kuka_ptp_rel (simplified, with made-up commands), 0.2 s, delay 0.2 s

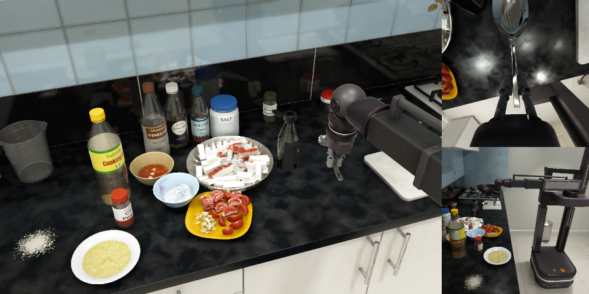R joints 82 127 116 -4 -81 23, 137 -748 126, -5 -16 -99, -97 26 0, 8. Torso joints 728. Camera 616 -25 783, -21 -78 -59, -96 28 -3

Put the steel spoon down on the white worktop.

PTP_REL {A1 0.01, A2 -0.7, A3 -0.7, A4 -0.15, A5 0.28, A6 0.02}
GRIP(0.0)
SET_torso({t1 -20.0})
